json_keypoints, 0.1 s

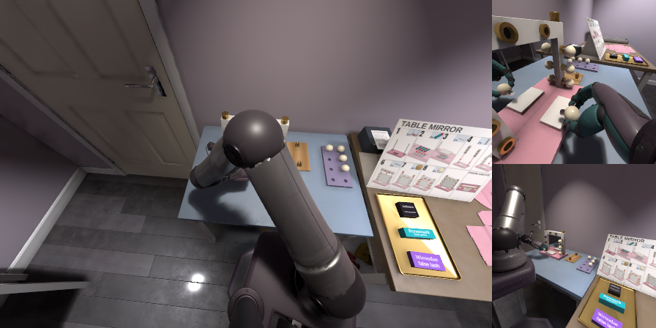R 384 332 79, 60 6 -79, 31 -93 17, 26, tips 15 26 124, 23 67 125, 6 67 125, -10 43 56, -22 42 51. Base. Camera 5 181 745, 49 19 -85, 36 -93 0
{"arm": {"points": [311.4, 324.4, 174.6, 376.7, 353.0, 75.4, 391.0, 310.3, 83.1], "thumb": [14.8, 26.4, 124.1], "index": [23.4, 67.0, 124.9], "middle": [6.5, 67.1, 125.5], "ring": [-10.1, 42.5, 56.0], "little": [-21.8, 41.5, 50.9]}, "base": [0.0, 0.0, 0.000]}

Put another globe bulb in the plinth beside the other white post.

{"arm": {"points": [296.2, 381.3, 140.6, 382.3, 416.6, 63.3, 390.2, 387.5, 64.6], "thumb": [15.3, 43.1, 119.2], "index": [22.4, 60.2, 123.0], "middle": [6.2, 57.2, 122.2], "ring": [-10.6, 42.1, 56.6], "little": [-21.4, 41.5, 50.9]}, "base": [0.1, 0.1, 0.000]}
